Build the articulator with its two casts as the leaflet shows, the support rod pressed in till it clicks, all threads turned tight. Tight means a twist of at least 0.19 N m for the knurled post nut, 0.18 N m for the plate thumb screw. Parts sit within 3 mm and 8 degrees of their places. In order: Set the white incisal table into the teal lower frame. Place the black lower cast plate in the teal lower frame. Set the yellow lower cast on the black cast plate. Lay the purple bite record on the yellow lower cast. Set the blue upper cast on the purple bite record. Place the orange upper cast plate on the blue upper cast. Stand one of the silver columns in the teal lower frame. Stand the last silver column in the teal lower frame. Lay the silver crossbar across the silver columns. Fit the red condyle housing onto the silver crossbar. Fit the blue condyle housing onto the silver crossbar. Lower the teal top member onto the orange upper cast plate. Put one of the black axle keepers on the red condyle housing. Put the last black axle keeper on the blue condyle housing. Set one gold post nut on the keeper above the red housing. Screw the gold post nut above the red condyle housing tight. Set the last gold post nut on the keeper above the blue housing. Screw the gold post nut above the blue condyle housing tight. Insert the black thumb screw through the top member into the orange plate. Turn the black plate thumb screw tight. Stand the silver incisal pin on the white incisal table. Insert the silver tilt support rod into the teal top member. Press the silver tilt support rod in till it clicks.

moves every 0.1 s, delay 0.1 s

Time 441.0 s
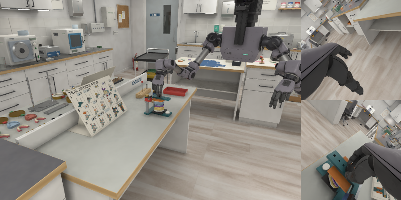C521 R515620589500600498458498409021t514528624i522564625m505565625r489540562l473537556e583603659 L676605512500600500575500566096t515510624i526397625m505396625r489460566l473463559e750599571

R500500499500559501500r500500497l500500498
R499500500501559501500
R499499500501558500500m500492497r500501497l500501498
R500500500502558500500
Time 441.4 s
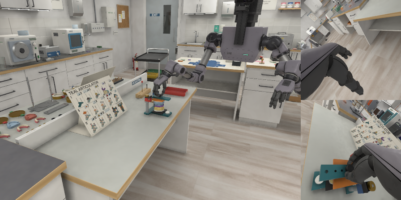C521 R515620589499600498402499482021t515528624i522564625m505565625r488541559l473538554e595603645 L676605512500600500575500566096t515510624i526397625m505396625r489460566l473463559e750599571

R500500500502558500500
R500500500502558500500r500501498l500501498
R500499500501555500500
R500499500501547500500
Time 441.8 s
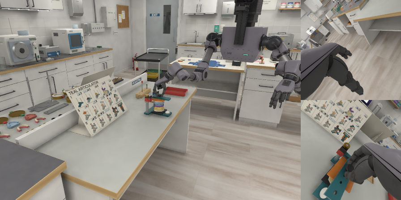C521 R514620589499600500415499552021t516528624i522564625m505565625r488542557l473539552e592589630 L676605512500600500575500566096t515510624i526397625m505396625r489460566l473463559e750599571

R500499500501530500500
hold
hold
hold
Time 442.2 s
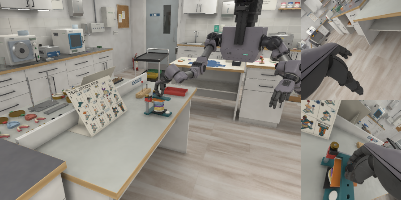C521 R514620589499600502438498579021t516528624i522564625m505565625r488542556l472539551e588580626 L676605512500600500575500566096t515510624i526397625m505396625r489460566l473463559e750599571

Rt500510498i500495499m500494498r500501500l500501500
R501499500500496500500t500504499i500498499m500498499
R501500500500480500500t500499500i500501500m500501500r500499500l500499500
R501500500500462500500r500499500l500499500
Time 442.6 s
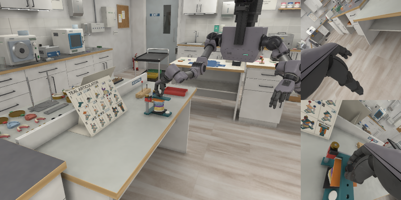C521 R514620589499600501430498571022t516528624i522565625m505566625r488543556l472540551e590584628 L676605512500600500575500566096t515510624i526397625m505396625r489460566l473463559e750599571

R501500500500449500500t500499500
R501500500499442500500t500499500i500501500m500501500
R501500501500440500500t500498500i500502500m500502500
R501500501500439500500t500498500m500502500
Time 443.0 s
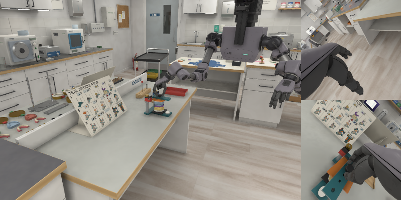C521 R515620589499600500400499501026t516526624i522567625m505567625r488542556l473539551e596600641 L676605512500600500575500566096t515510624i526397625m505396625r489460566l473463559e750599571

R500499501500439500500
R500499501499440500500i500501500m500502500r500499503l500499503
R501500500499439500500t499499500i500502500r500499505l500499505
R501500500499438500500r500499508l500500506
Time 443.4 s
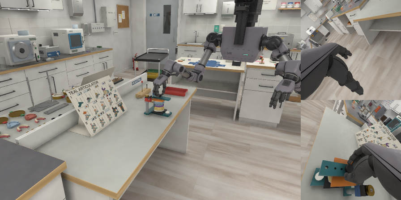C521 R515620589498600499435499424029t516525624i522568625m505569625r488541558l473538554e587604656 L676605512500600500575500566096t515510624i526397625m505396625r489460566l473463559e750599571

R500500501500439499500l500499505
R499500501500440498500r500499505
R499499501500439498500
R498499501499440498500l500500501
